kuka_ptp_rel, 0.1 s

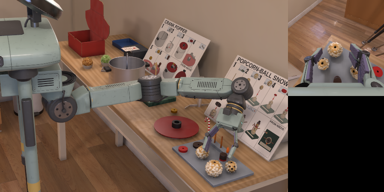R joints -7 92 77 54 50 101 84, 723 -330 94, -54 -45 -71, -64 77 0, 79. Torso joints 618. Base. Camera 25 -1491 914, 30 85 -42, 95 -32 4

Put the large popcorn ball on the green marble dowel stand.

PTP_REL {A1 -0.16, A2 -0.80, A3 0.27, A4 1.19, A5 0.43, A6 -1.05, A7 -0.25}
